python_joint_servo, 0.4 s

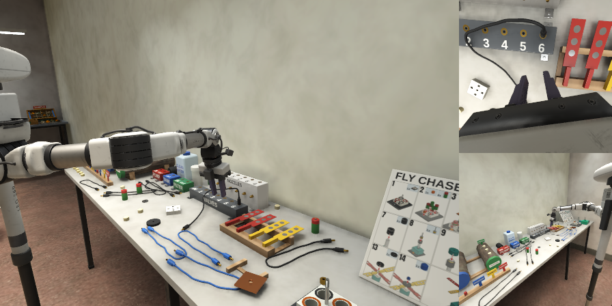R joints 19 95 -96 85 93 -73 14, 798 263 115, 12 16 -98, 79 -61 0, 32. Torso joints 617. Base. Camera 784 -798 504, 6 97 -22, 100 -7 -4
arm.servo_j([0.337, 1.655, -1.670, 1.489, 1.617, -1.278, 0.243])
arm.gripper.move(0.032)
torso.move(0.617)
base.move(0.000, 0.000, 0.000)

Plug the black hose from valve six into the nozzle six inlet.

arm.servo_j([0.179, 1.683, -1.717, 1.332, 1.747, -1.564, 0.267])
